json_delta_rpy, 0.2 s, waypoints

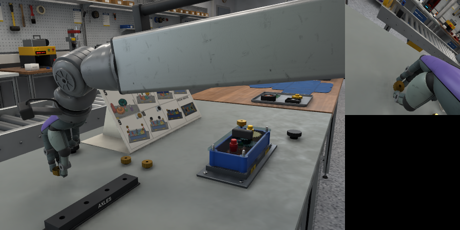R 870 337 892, 0 0 -100, 100 6 0, 17, tips 15 30 122, 23 64 123, 6 62 122, -8 28 65, -17 31 56. Base. Camera 304 483 1137, 77 -59 -25, -62 -79 -2

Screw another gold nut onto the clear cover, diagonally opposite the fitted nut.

{"arm": {"position": {"x": -16.7, "y": -23.1, "z": 26.5}, "rotation": {"roll": -0.1, "pitch": 0.1, "yaw": 5.0}, "grip": 0.03, "thumb": {"thumb_x": 0.8, "thumb_y": 10.2, "thumb_z": -3.4}, "index": {"index_x": -0.3, "index_y": -7.0, "index_z": -2.0}, "middle": {"middle_x": -0.1, "middle_y": -4.4, "middle_z": -1.7}, "ring": {"ring_x": -0.2, "ring_y": 0.2, "ring_z": -0.8}, "little": {"little_x": 0.4, "little_y": 0.0, "little_z": 0.7}}, "base": {"forward": 0.1, "left": -0.1, "turn_left": 0.0}}
